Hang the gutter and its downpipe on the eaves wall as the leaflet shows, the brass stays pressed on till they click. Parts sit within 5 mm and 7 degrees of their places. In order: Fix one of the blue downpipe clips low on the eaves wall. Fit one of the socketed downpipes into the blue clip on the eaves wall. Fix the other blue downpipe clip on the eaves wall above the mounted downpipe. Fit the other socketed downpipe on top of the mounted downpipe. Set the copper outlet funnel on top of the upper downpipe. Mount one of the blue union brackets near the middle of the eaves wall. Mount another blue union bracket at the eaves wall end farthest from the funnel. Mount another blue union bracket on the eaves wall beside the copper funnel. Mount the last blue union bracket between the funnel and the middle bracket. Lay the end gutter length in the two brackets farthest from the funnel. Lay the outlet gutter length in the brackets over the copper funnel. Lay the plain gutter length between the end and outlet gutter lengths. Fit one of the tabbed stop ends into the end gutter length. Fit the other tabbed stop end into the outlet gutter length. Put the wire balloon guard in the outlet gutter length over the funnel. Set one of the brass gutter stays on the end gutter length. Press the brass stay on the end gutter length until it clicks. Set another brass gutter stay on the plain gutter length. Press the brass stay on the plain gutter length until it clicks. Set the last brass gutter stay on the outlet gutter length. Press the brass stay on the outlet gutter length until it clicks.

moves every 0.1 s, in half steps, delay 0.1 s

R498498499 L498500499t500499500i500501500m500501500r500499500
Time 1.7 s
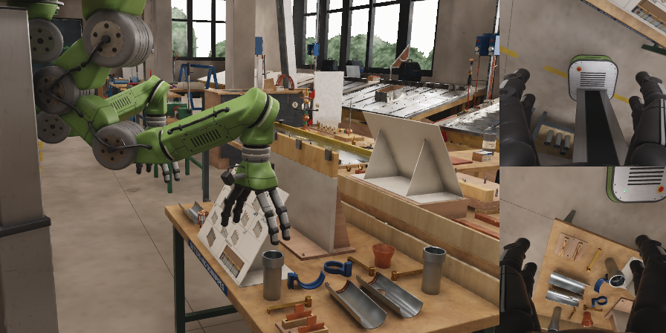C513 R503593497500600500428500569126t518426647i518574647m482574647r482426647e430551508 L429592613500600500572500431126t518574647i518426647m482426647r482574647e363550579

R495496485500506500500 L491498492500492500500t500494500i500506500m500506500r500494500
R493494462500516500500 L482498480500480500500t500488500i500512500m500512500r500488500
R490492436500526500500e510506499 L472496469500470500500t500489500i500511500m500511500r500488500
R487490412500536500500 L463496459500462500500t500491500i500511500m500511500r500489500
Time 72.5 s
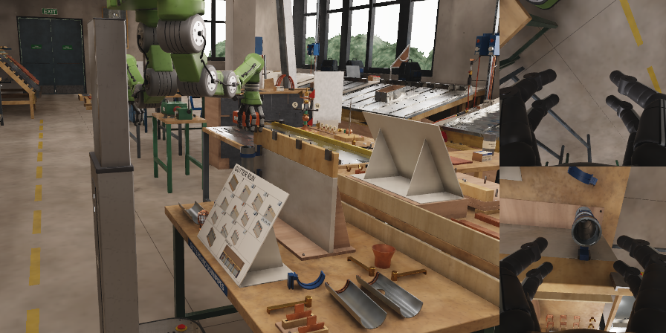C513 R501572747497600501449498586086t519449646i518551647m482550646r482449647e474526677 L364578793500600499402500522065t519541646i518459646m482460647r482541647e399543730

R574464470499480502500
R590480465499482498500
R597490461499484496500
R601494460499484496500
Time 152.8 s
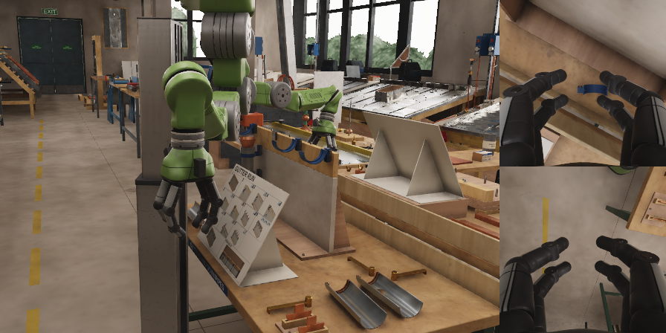C513 R472580463500600500582500558033t518476646i518525647m482524647r482476646e481540536 L569602720480594471423504564040t518528647i518472647m482473646r482528647e521536690

L498528501501500498500
hold
L498498499
hold
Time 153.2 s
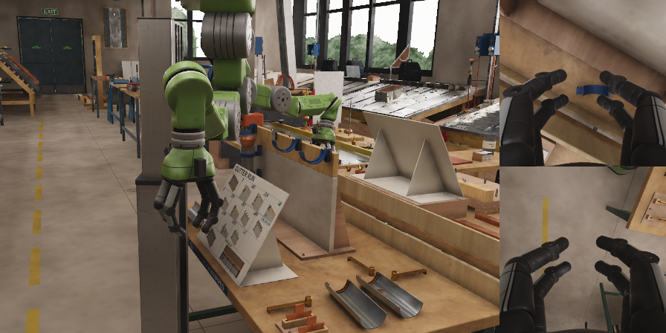C513 R472580463500600500582500558033t518476646i518525647m482524647r482476646e481540536 L569607720481594471423504564040t518528647i518472647m482473646r482528647e521540690

hold
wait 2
L499500498
hold
hold
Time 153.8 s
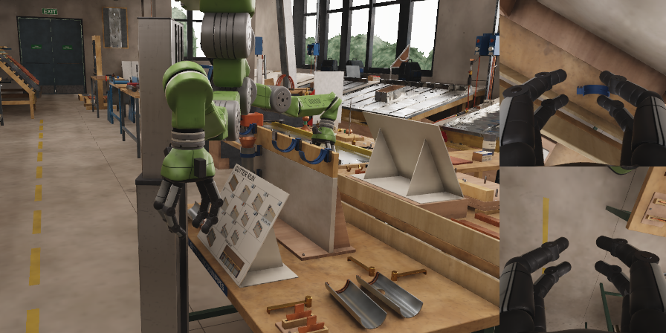C513 R472580463500600500582500558033t518476646i518525647m482524647r482476646e481540536 L569607720481594471423504564040t518528647i518472647m482473646r482528647e521540690

L498498501
hold
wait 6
L499520502499500502500
L501544504497500505500
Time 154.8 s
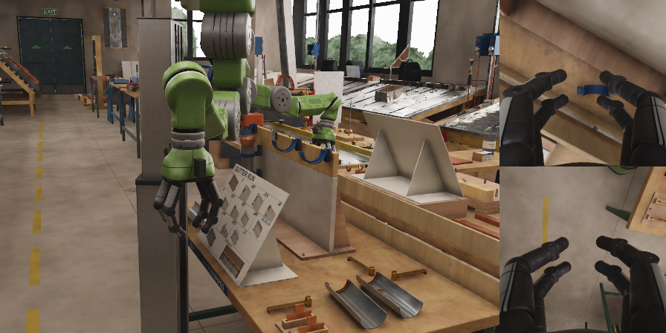C513 R472580463500600500582500558033t518476646i518525647m482524647r482476646e481540536 L569608720481594471423504564040t518528647i518472647m482473646r482528647e521540690

L508562506495500506500
L513572509
L514576511497500503500
L514574511
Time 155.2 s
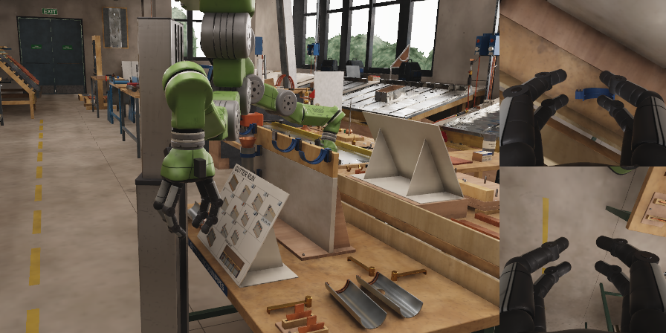C513 R472580463500600500582500558033t518476646i518525647m482524647r482476646e481540536 L571622721477592468423503564040t518528647i518472647m482473646r482528647e526544694

L514574511
L511570507503500497500
L509556503507498494500
L506538500506498492500e508494506
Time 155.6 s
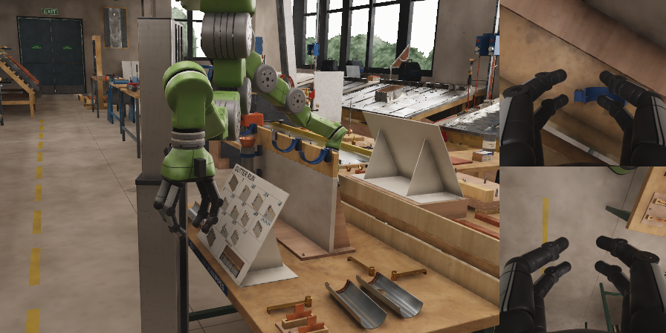C513 R472580463500600500582500558033t518476646i518525647m482524647r482476646e481540536 L574638723476592468423502564040t518528647i518472647m482473646r482528647e535542701

L502520499
hold
hold
hold
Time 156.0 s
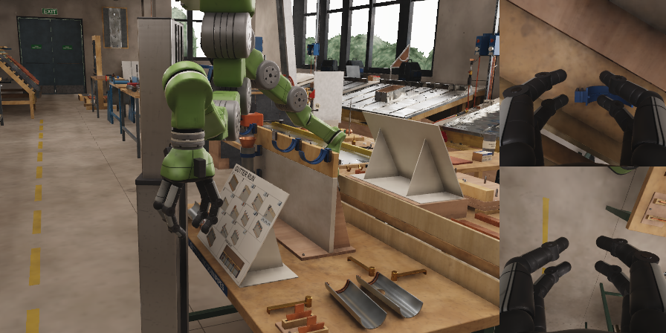C513 R472580463500600500582500558033t518476646i518525647m482524647r482476646e481540536 L574642723479593470423503563040t518528647i518472647m482473646r482528647e537541702

hold
hold
L501512502503500497500
L502522501505500494500
L501528502504502493500
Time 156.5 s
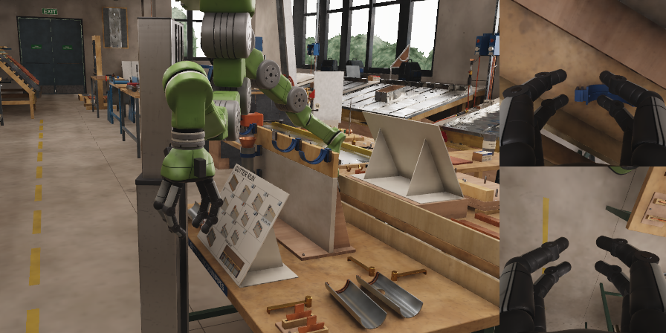C513 R472580463500600500582500558033t518476646i518525647m482524647r482476646e481540536 L575644723481594471423504563040t518528647i518472647m482473646r482528647e537541702

L498530501506502492500
L498530501506500492500e492512494
L498528499506500492500e492512494
L498520499505500494500
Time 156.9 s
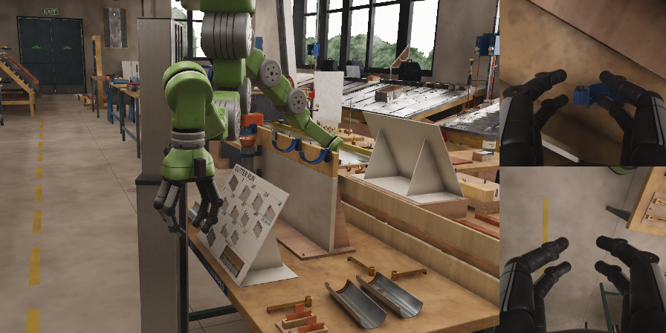C513 R472580463500600500582500558033t518476646i518525647m482524647r482476646e481540536 L575650724486596475423505564040t518528647i518472647m482473646r482528647e536543702

hold
hold
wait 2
Lm500503500r500496500
Lm500513500r500486500
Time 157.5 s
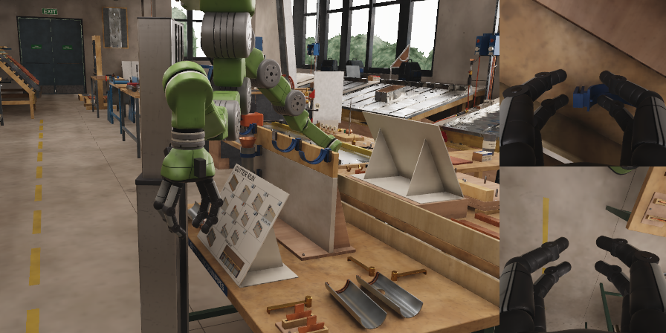C513 R472580463500600500582500558033t518476646i518525647m482524647r482476646e481540536 L575652723487596476423506564040t518528647i518472647m482473646r482528647e535544701

Lm500515498r500484498
Lm500516497r500483497
Lm500518495r500481494
hold
Lm500518494
hold
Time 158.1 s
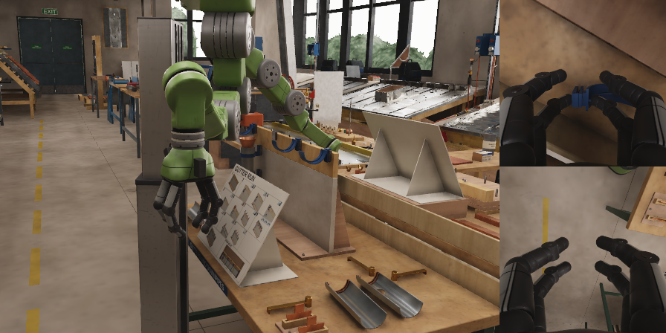C513 R472580463500600500582500558033t518476646i518525647m482524647r482476646e481540536 L575652723487596476423506564040t518528647i518472647m482480647r482519647e535544701

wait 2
L498482501495500504500
L498464501492500509500
L499444502489500514500e511482507
L496432499488500516500e502496501
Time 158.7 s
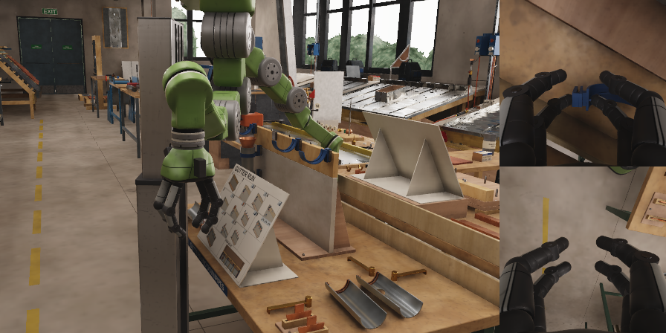C513 R472580463500600500582500558033t518476646i518525647m482524647r482476646e481540536 L575647724483595473423505564040t518528647i518472647m482480647r482519647e537541702

L494438500491500511500e492506494
L491450497
L488458493499500502500
L488460493499500502500
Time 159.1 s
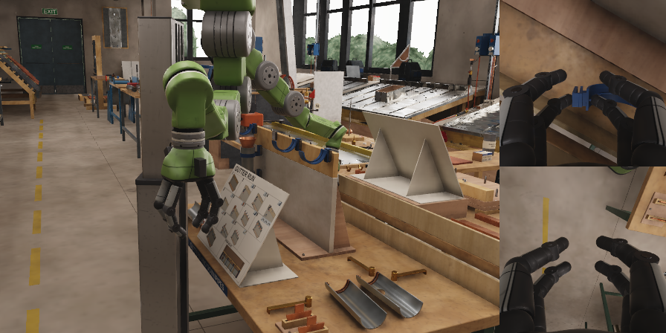C513 R473580463500600500582500558033t518476646i518525647m482524647r482476646e481540536 L574635724477592468423503564040t518528647i518472647m482480647r482519647e534545700

L488448495
L484432494500500500500
L481422493501500498500
L481420491501500496500
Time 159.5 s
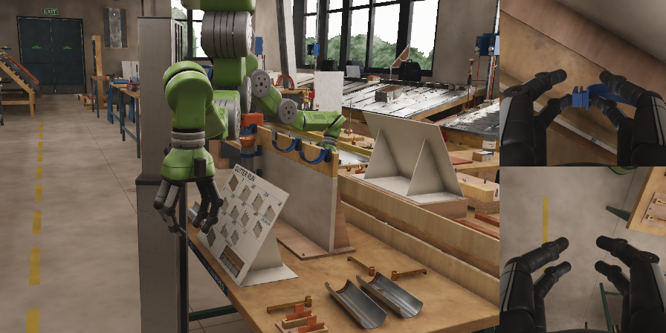C513 R473580463500600500582500558033t518476646i518525647m482524647r482476646e481540536 L571622723478592469423503564040t518528647i518472647m482480647r482519647e527552695

L486426494503500495500
L491438497503500495500
L496462499
hold
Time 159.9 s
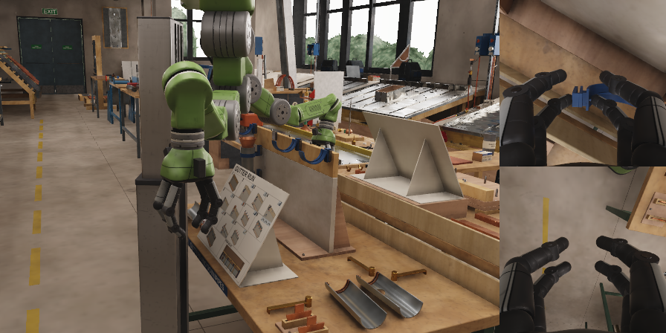C513 R472580463500600500582500558033t518476646i518525647m482524647r482476646e481540536 L569608721482594471423505563040t518528647i518472647m482480647r482519647e521551691

Le500456500
Le499458498
hold
hold
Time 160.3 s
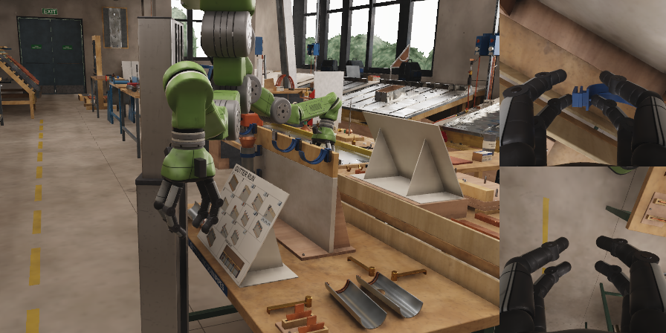C513 R473580463500600500582500558033t518476646i518525647m482524647r482476646e481540536 L569607722481594470423505564040t518528647i518472647m482480647r482519647e521550691

L498474499
L498448499
L500434492501504498500
L503432480499510496500
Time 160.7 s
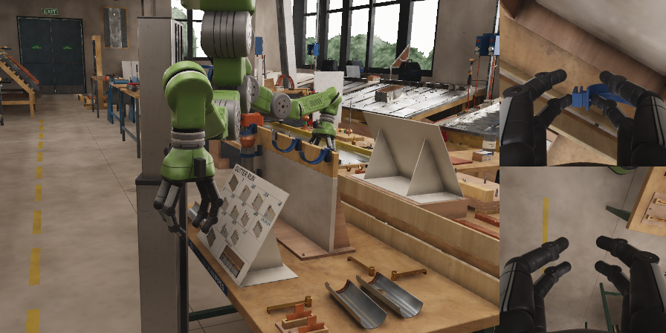C513 R472580463500600500582500558033t518476646i518525647m482524647r482476646e481540536 L569600721482594471423505564040t518528647i518472647m482480647r482519647e521546691

L508444458498520494500
L514458435499532490500
L519472415498540486500
L524480403495546483500
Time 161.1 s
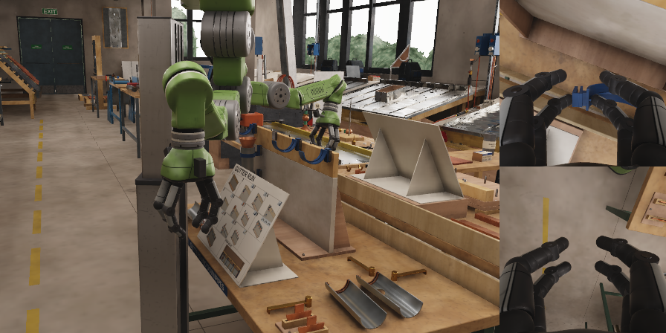C513 R472580463500600500582500558033t518476646i518525647m482524647r482476646e481540536 L572589710483595474437510577040t518528647i518472647m482480647r482519647e519536685

L524484399495548485500
L522484398497548484500
L521482400497548484500
L521478402496546487500
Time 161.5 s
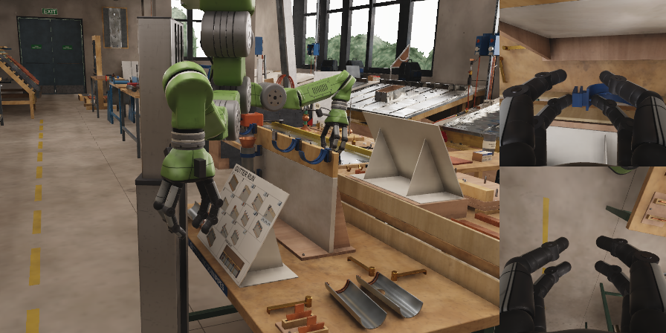C513 R472580463500600500582500558033t518476646i518525647m482524647r482476646e481540536 L577586688486596478470517594040t518528647i518472647m482480647r482519647e516537674

L521476402499544488500
L521474402499544488500
L519472403499544490500
L517470401499542490500
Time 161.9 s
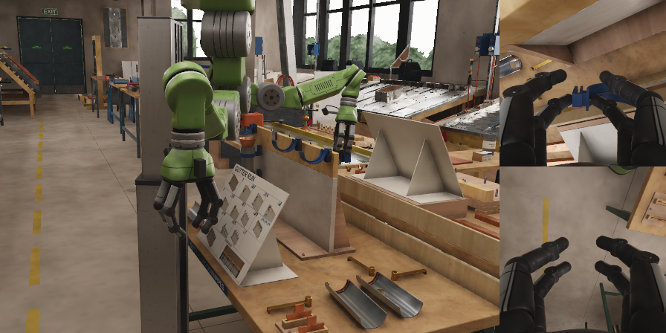C513 R472580463500600500582500558033t518476646i518525647m482524647r482476646e481540536 L582580666488598482506519598040t518528647i518472647m482481647r482519647e515536666

L515470402499542490500
L511470403499540490500
L506470400499540490500
L504470401500540492500
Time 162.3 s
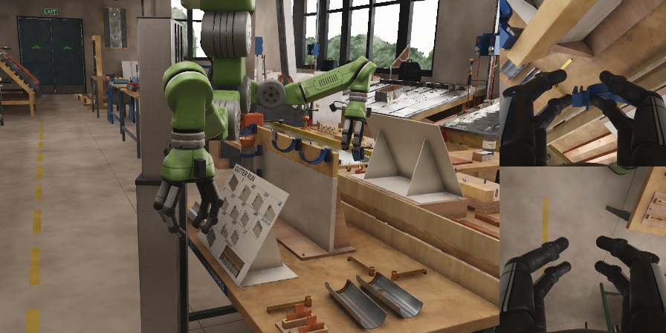C513 R472580463500600500582500558033t518476646i518525647m482524647r482476646e481540536 L585574644490599487537516591040t518528647i518472647m482481647r482519647e517533659

Re500502500 L500472400502542491500e506472463
L496474401502544491500
L490474401501546489500
L481478401502548491500
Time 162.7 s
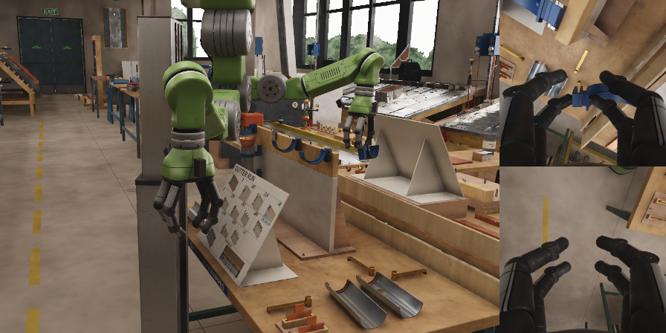C513 R472580463500600500582500558033t518476646i518525647m482524647r482476646e481540536 L584568621492599491566512574040t518528647i518472647m482481647r482519647e518528650

L473482402503550491500
L467484403503554491500
L463488409504556493500
L462490413504554493500
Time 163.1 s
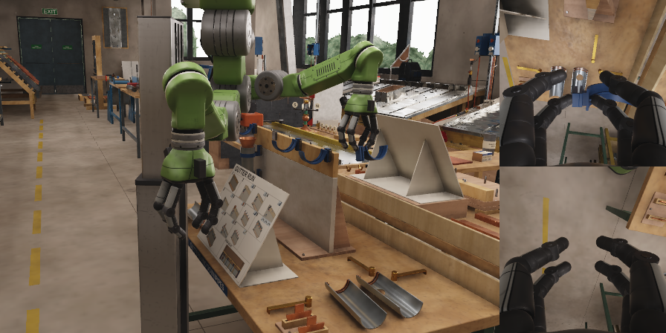C513 R472580463500600500582500558033t518476646i518525647m482524647r482476646e481540536 L578565599497600497590504543040t518528647i518472647m482481647r482519647e518525641

L469492432503542495500
L478494454501530498500
L487496479499516498500
L494498495
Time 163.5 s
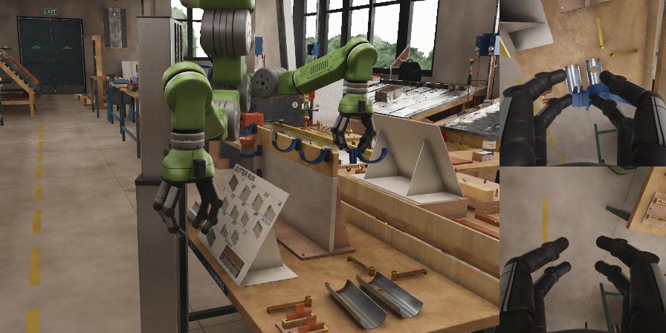C513 R472580463500600500582500558033t518476646i518525647m482524647r482476646e481540536 L572564586499600501599500515040t518528647i518472647m482481647r482519647e516523633

hold
hold
hold
hold
hold
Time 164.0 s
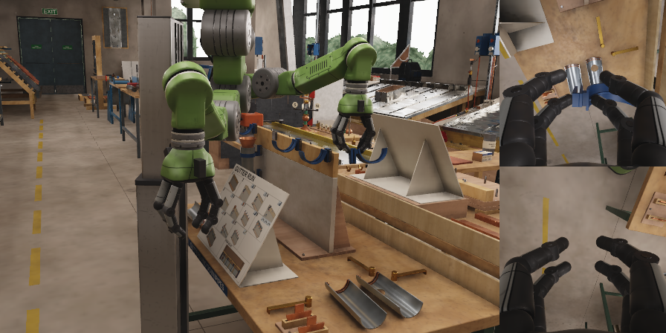C513 R472580463500600500582500558033t518476646i518525647m482524647r482476646e481540536 L572564586500600500599500514040t518528647i518472647m482481647r482519647e516523633

hold
hold
B498497504
B494489516
L496496501 B487477532
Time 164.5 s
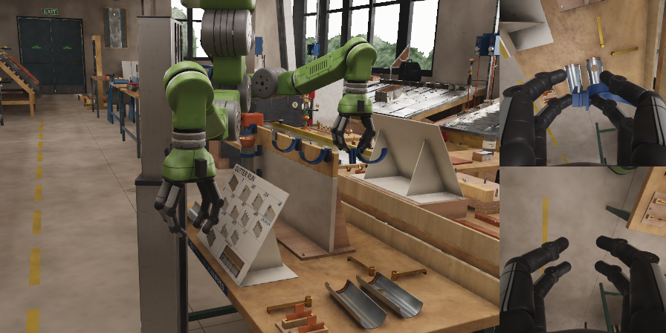C513 R473580462500600500581500558033t518476646i518525647m482524647r482476646e481540536 L572564586500600500599500515040t518528647i518472647m482481647r482519647e516523633

L494496495 B481466547
B477457558
B475452564
L498500494502500499500 B474450567
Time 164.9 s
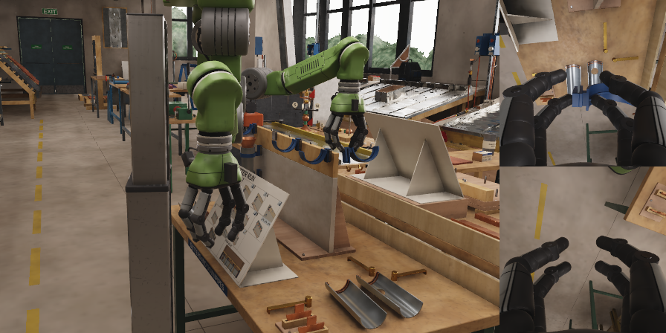C513 R487580449500600499571500570033t518476646i518525647m482524647r482476646e484540525 L566563587500600500595500530040t518528647i518472647m482481647r482519647e505523626

B475452565
B478458558
B482466547
B488477533
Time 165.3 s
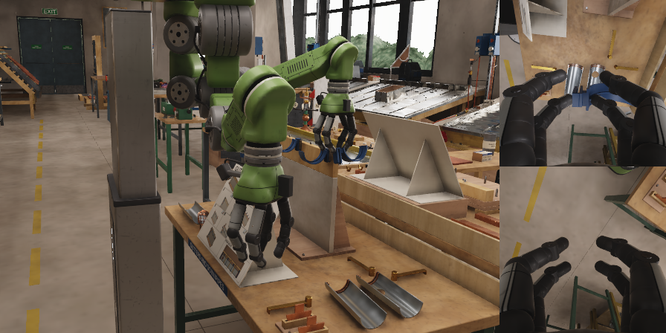C513 R507581435500600500557500582033t518476646i518525647m482524647r482476646e490540509 L559563584500600501588500547040t518528647i518472647m482481647r482519647e491523612

B494489516
hold
hold
hold
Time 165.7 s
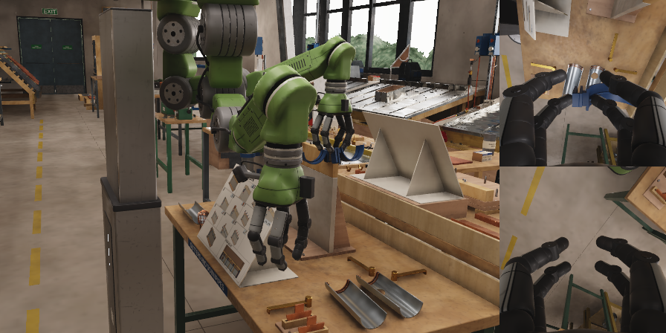C513 R513580433500600500553500585033t518476646i518525647m482524647r482476646e493540505 L558563585500600501586500551040t518528647i518472647m482481647r482519647e487523608

hold
hold
hold
hold
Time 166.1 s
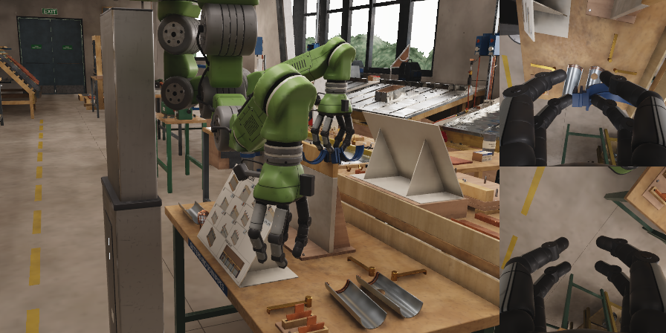C513 R513580433500600500553500585033t518476646i518525647m482524647r482476646e493540505 L558564585500600501586500551040t518528647i518472647m482481647r482519647e488523608

hold
hold
L500494529500492500500
R498498501 L507490552499482498500
